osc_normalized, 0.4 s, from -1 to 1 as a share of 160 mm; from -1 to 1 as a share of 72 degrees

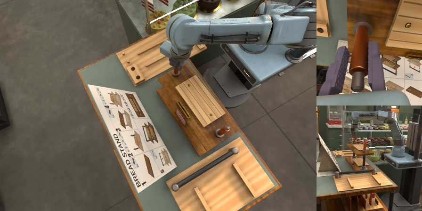R 579 41 245, 0 0 -100, -40 92 0, 29. Base. Camera 798 332 853, -11 -30 -95, -87 48 -5

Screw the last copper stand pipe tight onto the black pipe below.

[-0.050, -0.029, 0.001, 0.001, 0.001, 0.570, 0.19, 0.000, 0.000, 0.000]
